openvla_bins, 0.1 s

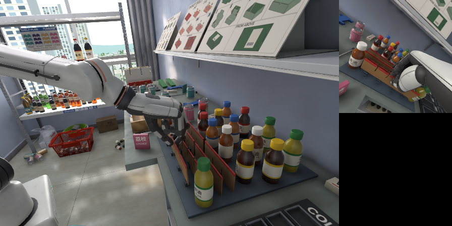R 10 85 523, 29 86 43, 92 -37 12, 0, tips 22 57 176, 33 76 177, 9 75 178, -14 58 82, -31 59 75. Base. Camera 1219, -8 -92 -39

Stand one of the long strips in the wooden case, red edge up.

121 120 125 128 128 128 1 128 128 128 128 128 128 128 128 128 128 128 127 128 128 127 128 128 128
